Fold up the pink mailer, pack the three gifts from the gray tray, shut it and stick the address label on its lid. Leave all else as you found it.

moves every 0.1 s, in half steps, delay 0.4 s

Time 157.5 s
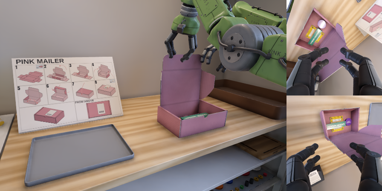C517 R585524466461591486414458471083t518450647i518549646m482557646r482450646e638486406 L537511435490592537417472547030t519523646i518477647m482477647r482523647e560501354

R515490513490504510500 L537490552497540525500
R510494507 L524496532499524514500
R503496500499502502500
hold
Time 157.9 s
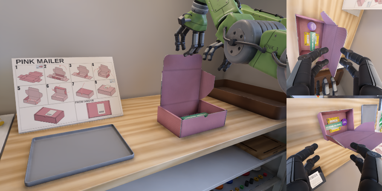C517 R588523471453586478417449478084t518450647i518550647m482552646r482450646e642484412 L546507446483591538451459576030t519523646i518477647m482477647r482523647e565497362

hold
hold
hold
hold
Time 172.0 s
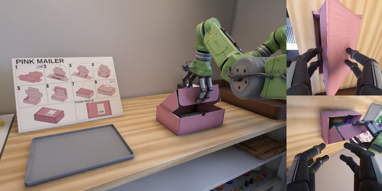C517 R597537452430571513434445449040t519474647i518530647m482523647r482477646e657527376 L556552434493599514455485588061t518538647i518462647m482462647r482539647e568518354

R530526561493550530500t500501500i500498500m500499500r500501500 L506526482503500502500t500497500r500497499
R528526560492550529500t500499501m500503501r500497501 L507522483486500492500i500501500
R526526563492550529500 L507520483475500487500r500495499
R519528566493550530500 L507520483469500485500t500495500m500501500
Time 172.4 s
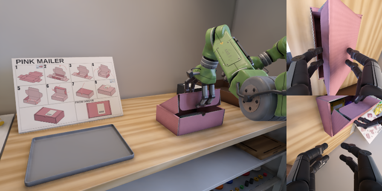C517 R602542464425558532434429475029t519478646i518523646m482520646r482480646e660532372 L557557431485594530457466584061t518540647i518463646m482463646r482540647e571529342

R508530570494550528500 L507522483469500485500r500494500
R496534576494548525500 L506524485475500487500t500495500i500501500r500493500
R481534580495542524500 L503522490484500491500i500499500m500500501
R468534578496536519500 L501518496t499500500m500499500r500495500
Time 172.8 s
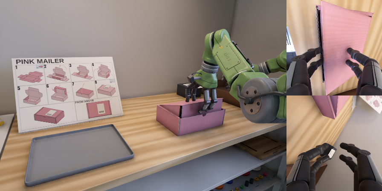C517 R608547479430546555447415503029t519478647i518523647m482522647r482478646e660536370 L559562428492598515455483587061t519539647i518462646m482463646r482541646e570526345

R461536578495532516500 L500518497t500501500m500499500
R459534576495530516500 L501522496
R456536577495528516500 Lt500503500
R458534571497526515500 L501520496496500499500r500499501
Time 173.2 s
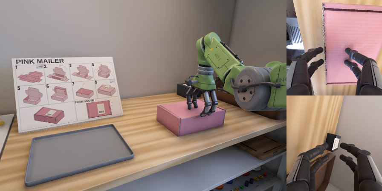C517 R604555498442538572466408521030t519477647i518523647m482522647r482477646e657536377 L560565426498600504454496589056t518535647i518463646m482463647r482536646e569523349

R475520541 Lt500503500
R492504511499506502500 Lt500504501r500500502
Lt500506501
Lt500506502r500502503
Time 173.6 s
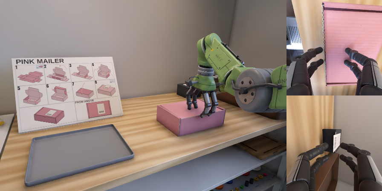C517 R596562513452535581481406529030t519477647i518523647m482523647r482477646e651532387 L560566426498600506454494588057t518535646i518462646m482462646r482536645e569523349

R498502503t500504500i500497500m500496500r500503500 L501516496t500506501
R491506516t500503499i500497499m500497499r500503499 L500502497t500505501
R486510527t500507498i500491498m500491498r500509498 L500486497r500502502
R484510533t500501500i500499500m500499500r500501500 L498470499t500499500
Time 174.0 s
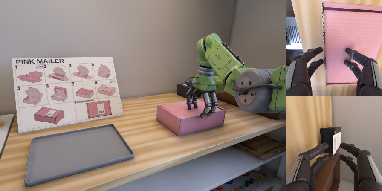C517 R595563516455534583484406530030t519477647i518523647m482523647r482477646e648530392 L560566426497600506454493588059t519537646i518462646m482462646r482536646e569524348

R484508528t500503499i500495499m500495499r500504499 L496460499t500497499i500503500m500503500r500496499
R484506525t500499501i500501501m500502501r500499501 L486466502502500494500t500495499i500505500m500505500r500494499
R486506522t500502499i500496499m500496499r500503499 L475476507505500486500t500495500r500494499
R492504514t500500501i500500501m500499501r500500501 L470482510506502485500t500495500i500505500m500505500r500494499
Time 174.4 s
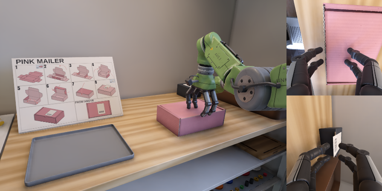C517 R592566521455535583484406530018t519483646i518517645m482517646r482483645e645527398 L560563426498600504454496589063t519541647i518462646m482462646r482538648e569521349

Rt500503501i500497501m500497501r500503501 L467484511506502485500t500495500i500505500m500505500r500494500
Rt500503501i500497501m500497501 L467484511506500485500t500495500i500505500m500505500r500495500
Rt500505500i500496500m500495500r500504500 L469482512506500485500t500495500i500505500m500505500r500495500
Rt500505500i500495500m500495500r500505500 L472484512506500485500t500495500i500505500m500505500r500495500
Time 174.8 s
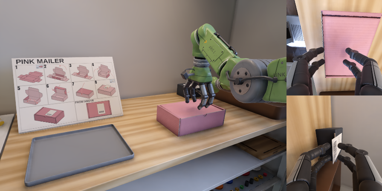C517 R589567527455534583484406530016t519484646i518516646m482515646r482484645e642523405 L556557428506600507454497589052t519535647i518467646m482467647r482532647e565518351

R501496496t500505500i500495500m500495500r500505500 L470484510508500486500t500495500i500505500m500505500r500495500
Rt500505500i500495500m500495500r500505500 L470484510508500486500t500495500i500505500m500505500r500495500
Rt500505500i500495500m500495500r500505500 L469484512506500485500t500495500i500505500m500505500r500495500
Rt500504500i500495500r500505500 L469484512506500485500t500495500i500505500m500505500r500495500
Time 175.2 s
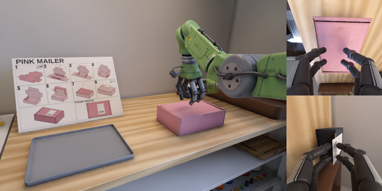C517 R589567527455534583484406530007t519489647i518512647m482511647r482487646e642522405 L549554431517598511454498589040t519529646i518473646m482473647r482525647e559515353

R501494496t500502499i500496499m500496498r500503499 L470484510506500485500t500495500i500505500m500505500r500495500
R502482494t500506496i500491495m500490494r500509495 L470486510508500486500t500495500i500505500m500505500r500495500
R504472491t500510494i500485491m500484491r500514492 L470484510508500486500t500495500i500505500m500505500r500495500
R505470486t500511494i500485492m500484492r500515492 L470484510506500485500t500495500i500505500m500505500r500495500
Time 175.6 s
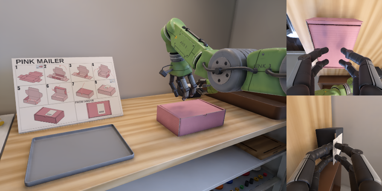C517 R589567527456535583484406530000t519493647i518508647m482507647r482492647e642522405 L543551433527595515454499589029t519523646i518478646m482478647r482520647e555513354

R506470485 L474482508507500488500t500495500i500505500m500505500r500495500
R504466488 L485488504t500495500i500505500m500505500r500495500
R505468489 L496496499t500495500i500505500m500505500r500495500
R504470491 Lt500495500i500505500m500505500r500495500
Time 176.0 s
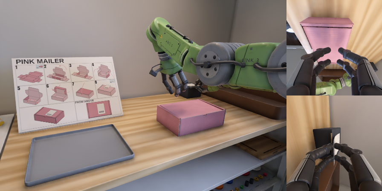C517 R589564526456535583484406531000t519494646i518506646m482505646r482493646e643522404 L537548437538591519454500589017t519517646i518484646m482484647r482514647e548510357

R504468488 Lt500495500i500505500m500505500r500495500
R505458476495500496500 Lt500495500i500505500m500505500
R506450462489500495500 Lt500499500i500503499m500503499r500497499
R507444456489502495500 L501498496t500495498i500509496m500509496r500490496
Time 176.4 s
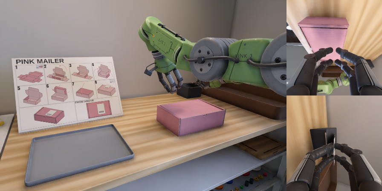C517 R590557524456535583484406531000t519494646i518506646m482505646r482494646e644523400 L534546438542588521454500589003t519509646i518490647m482491647r482508647e545508358

R508450461489502495500 Li500507497m500507497r500492497
R504470478492502497500 Lt500496498
R500490493
hold
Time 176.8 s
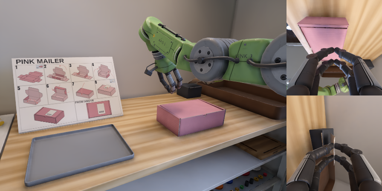C517 R592548518457540581481408535000t519494646i518506646m482505646r482494646e646522395 L534546438541588521454500589000t519507647i518493647m482493647r482506647e545508358

hold
R487498461 Li500505498m500506498r500494497
R472496423498500499500 Lt500497499
R467496409497500498500 L501498496
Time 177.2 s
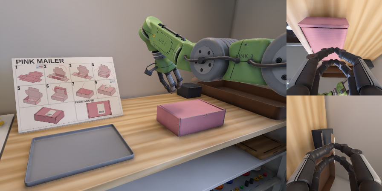C517 R592544514459544580480410539000t519494646i518506646m482505646r482494646e646521392 L534547438541588521454500589000t519506646i518494646m482493647r482505647e545508358

R466496411497500498500 L501498498m500506497
R464500414 L500498500500502500500m500505497r500495497
R464500414497500498500 Li500504498
R467500414
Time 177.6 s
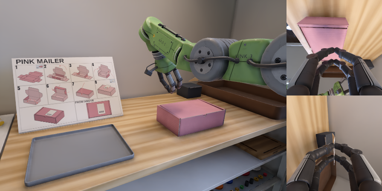C517 R588543501459545579479411540000t519494646i518506646m482505646r482494646e647524382 L534546438541588521454500589000t519507647i518494646m482493647r482505647e545508358

R468498412497500500500 Lt500497498r500495498
R466498411496500499500 L502498497
R465498412
R467498414497500498500
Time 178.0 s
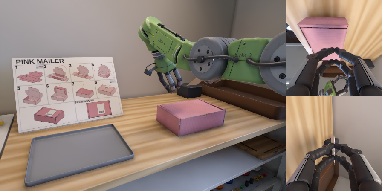C517 R581543485460547578478412542000t519494646i518506646m482505646r482494646e647527373 L534546438542588521455500589000t519506647i518494646m482493646r482505646e544508358

R465498412 Lt500498499m500504498
R465500412496500499500 Lr500495498
R468500412
R468500412497500498500
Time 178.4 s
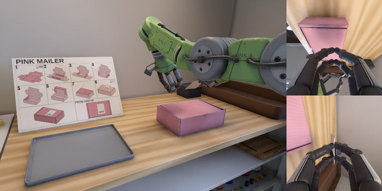C517 R574543464461550577477413544000t519494646i518506646m482505646r482494646e650528360 L534546438542588521455500589000t519507646i518494646m482493646r482506646e544508358

R468504415497500498500
R475528432m500486493 Lr500496498
R487552453498500499500 L504500501
R497550470496500499500 L525506511
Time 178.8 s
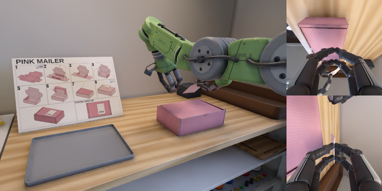C517 R566543445461552576476414546000t519494646i518506646m482505646r482494646e653529354 L534546438542588521455500589000t519507646i518494646m482493646r482506646e544508358

R504532481494498498500 L543514519
R509526484492498497500 L551518525
R511526485491500496500 L553516526
R507526488491500496500 L552516523m500504498
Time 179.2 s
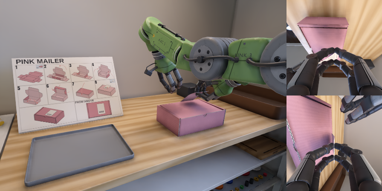C517 R563551434462554575476416548000t519494646i518506646m482505646r482494646e655531351 L536547439542588521455500589000t519507646i518494646m482493646r482506646e545508359

R505524489491500496500 L551518522
R505514494 L547522520
R502504497 L545528516
L542536511
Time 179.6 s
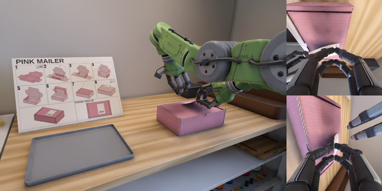C517 R564557431463559572473419552000t519494646i518506646m482505646r482494646e656531351 L546551444542589521455500589000t519507646i518494646m482493646r482506646e549510361

L536542504
L522538501m500503499
L506528499
L500526497t500496498i500506497m500507497r500493497
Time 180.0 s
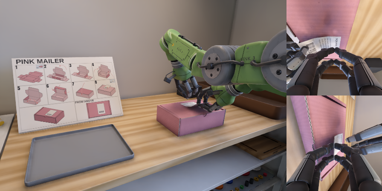C517 R565560430464561570472421555000t519494646i518506646m482505646r482494646e656531351 L556557449542589521455500589000t519507646i518494646m482493646r482506646e554512363

Rt500508496i500490495m500490495r500511494 L501534496t500492497i500513495m500513494r500487494
Rt500503499i500496499m500496499r500504499 L501536496t500490496i500517493m500517492r500483492
Rt500499500i500501500m500501500r500499500 L502536494497500498500
Rt500499500i500501500m500501500
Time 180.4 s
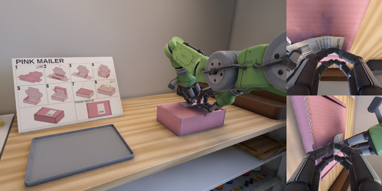C517 R565560430464561570472421555000t519494646i518506646m482505646r482494646e655531351 L559563450541588522455499589000t518505645i518493645m482493646r482505646e556515363

R499500502t500498500i500502500m500502500r500498500 L500536493
Rt500498500i500503500m500502500r500498500 Lm500517492
Rt500494500i500506500m500506500r500494500
Rt500492499i500507500m500508500r500492499
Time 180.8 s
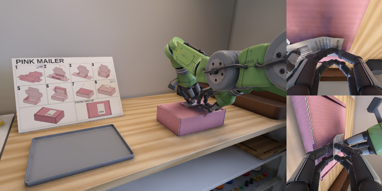C517 R565560430464561571472421555000t519493646i518507646m482506646r482492646e655531351 L559563450541588523455498589000t518504645i518493645m482494646r482504646e556515363

Rt500492499r500492499
Rt499495499r500493499 Li500517493m500517492r500483491
Ri500502501r500496500
Rt500502499i500497499m500497499r500503499
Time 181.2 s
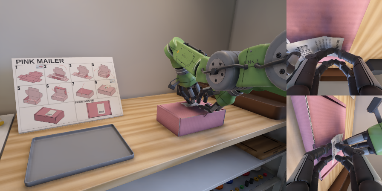C517 R565560430464561570472421555010t519486647i518512646m482512646r482487647e655531351 L559563450541588522455498589000t518504645i518493645m482494646r482505646e556515363

R501500498498500499500t500507498i500491497m500490497r500511497
Rt500512496i500485494m500485494r500517494
Ri500487494m500487494
R500500500500498500500t500505499i500495498m500495498r500506498
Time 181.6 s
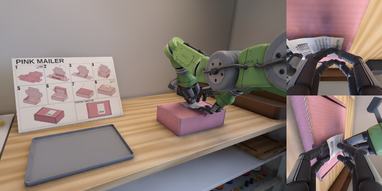C517 R565560430464561571472421554018t518481646i518515646m482515646r482482646e655531351 L559563450541588522455499589000t518504645i518493645m482494646r482505646e556515363

R501500498500486500500t500500501i500501501m500499501r500501500
R502500497498474499500t500498501i500503502m500501501r500499501
R504498495498468499500t500498501i500504502m500503502r500497502
R505498494500468500500t501498500i500505502m500503501r499495502
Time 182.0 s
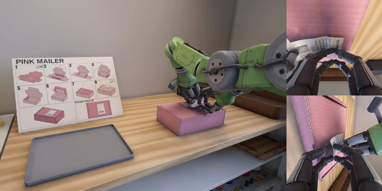C517 R565560430464561570472421555000t518489644i518504642m482505643r482491644e655531351 L559563450541588522455499589000t518504645i518493645m482494646r482505646e556515363

R509498487500476500500t501501500i500502502m500502502r499497502
R514496481500484500500i500501501r500499501
R517494477499488502500t500498500i500507501m500508501r500497500
R521496475500490500500i500507501m500507501r500498498
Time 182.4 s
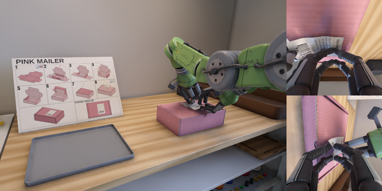C517 R565560429451562561461421548006t518486647i518508644m482507644r482490644e660531349 L559563450541588522455499589000t518504644i518493645m482494646r482505646e556515363

R499500502500500500500m500506501 L500500500500500500500t501492497i500518494
Rt500499500
hold
hold
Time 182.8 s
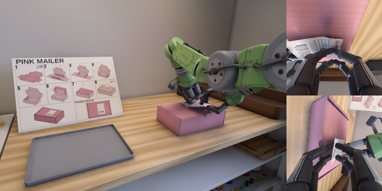C517 R568559426444561556457421543012t518485646i518514646m482513646r482485648e665531346 L559563450541588522454499589000t518503644i518493644m482494646r482505646e556515363

R502498497
Rt500498500i500502500m500502500r500499500 Lt500490495
R529490484496496492500t500493500i500507500m500507500r500493500 L501518491
R566478464489490482500t500488500i500512500m500513500r500488500 L503534485498502499500
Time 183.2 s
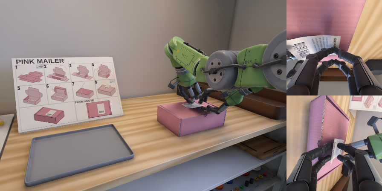C517 R567560427445561557457421544015t518484646i518516646m482515647r482484646e663531347 L559562451541589522454499589000t518505646i518494646m482494646r482505646e556515363

R574470480483488473500t500485500i500515500m500515500r500485500 L503538482497502498500
R560470516476490465500
R554470542476486468500 L501518488
R561470549481482476500e463484544 L503490490
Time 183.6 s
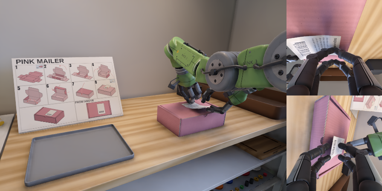C517 R571558425447565554453424545024t518480646i518520646m482519647r482480646e665530346 L559562450541588523455498589000t518505646i518495646m482494646r482505646e556516363

R569470551484478481500e469496549 L510480483491500506500t501491496i500511494m500514493r500486493
R573470549486478485500e474492556 L521480475489498519500t501499499i500501498m500503498r500497498
R576470545487478488500e481484560 L525490466486500527500t500507500i500492500m500494500r500508500e517494497
R575470547488478489500e483478567 L523498465484500528500t500509501i500490501m500491501r500510501e516500502
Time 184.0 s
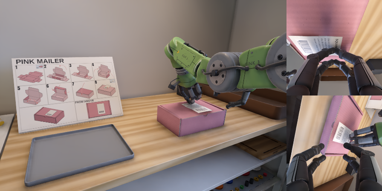C517 R586552428458582538434443549049t518467646i518532647m482532647r482468646e662523348 L559562449541588522455498589000t517507646i518496645m482494646r482505646e556516362

R571472549487478488500 L518502466486500529500t500507501r500508501
R568474550487478488500e492468576 L510506465486500529500
R550482534491484491500 L506506462484500528500r500502500
R521490513 L502508460484500528500
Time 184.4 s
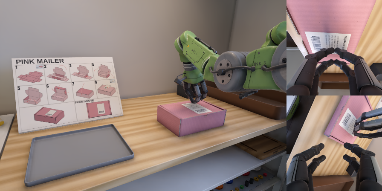C517 R601546438461589523421455542050t518467646i518533646m482533647r482467646e657521359 L563560443528595514455500589003t518510646i518491645m482491646r482508646e561515361

L502510470489500522500
L501514486
L499520494
L498522499
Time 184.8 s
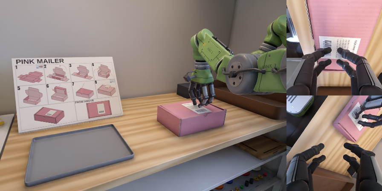C517 R613542447465593510413464533050t518467646i518533646m482533647r482467646e655515373 L565562435505600502454500589014t518515647i518485647m482485647r482515647e569516358

L498516499
hold
L501504496t500502501m500501500
L500488497r500502501
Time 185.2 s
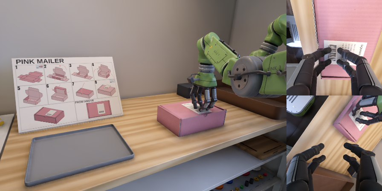C517 R613542447465593511413464534050t518467646i518533646m482533647r482467646e655515373 L565565433500600501454500589013t518513646i518485647m482484647r482514646e570518358

L490484517t500502501
L477488542t500501500r500501500
L469494556
L469496559t500499500
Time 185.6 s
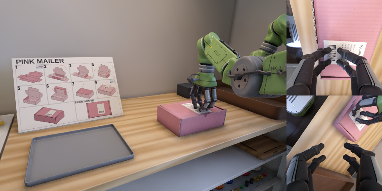C517 R613542447466593511413464534050t518467646i518533646m482533647r482467646e655515373 L565565433500600500454500589014t518514646i518485647m482485647r482514647e570518358

L478502543
L490510517r500499500
L498516499
L502518494
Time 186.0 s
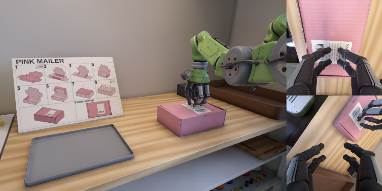C517 R613542447466593511413464534050t518467646i518533646m482533647r482467646e655515373 L559563445501600499455501589015t518516647i518485647m482485647r482516647e567510369

L502520494t500502500
hold
hold
Lt500502501m500499500
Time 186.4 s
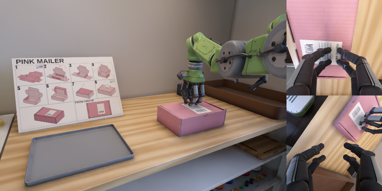C517 R613542447466593511413464534050t518467646i518533646m482533647r482467646e655515373 L557564447500600500454500589013t518514646i518485647m482485647r482515647e566509371

hold
Lr500501501
R499500502 Lt500503501
R498502503
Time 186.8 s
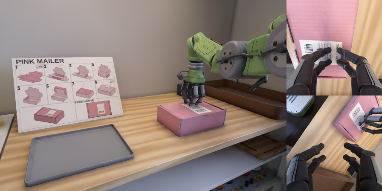C517 R613542447465593511413464534050t518467646i518533646m482533647r482467646e655515373 L557565447500600501454499589013t518514646i518485646m482485647r482515646e566510371

Lt500504502i500501501
hold
hold
Lt500504502
L502510494
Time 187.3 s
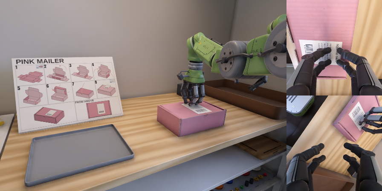C517 R613542447466593511413464534050t518467646i518533646m482533647r482467646e655515373 L557565447500600501454499589013t518514646i518485646m482485646r482515646e566509371

L502484494t500505502r500502501
L497454490t500508501i500496500m500496500r500505501
L483426475t500510500i500490500m500491500r500510500
L469426455501494498500t500512499i500485500m500486500r500514500
L453446439505484494500t500511499i500485499m500486500r500513499
L444468431505478489500i500490499
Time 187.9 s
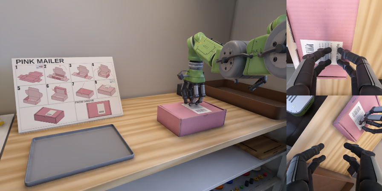C517 R613542448466593511413464534050t518467646i518533646m482533647r482467646e655515373 L557562447500600500454500589017t518518648i518485647m482485646r482516647e566508370

L438482430505474489500
L436488428505470489500i500498500r500502500
L436490428507470488500
L439490428508470489500
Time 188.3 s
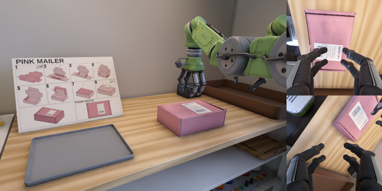C517 R613542447465593511413464534050t518467646i518533646m482533647r482467646e655515373 L551550439502600503450498586042t518530647i518472647m482472647r482529647e563507364

L440490426507470490500
L440488426505472489500
L439488428507472488500
L436490428508470489500
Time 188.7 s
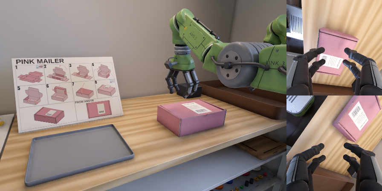C517 R613542448465593511413464534050t518467646i518533646m482533647r482467646e655515373 L537546422510599511430498572050t518533647i518467646m482467647r482533646e557511346

L439490428508470489500
L447490437507474490500
L472494464504486495500
L493498490
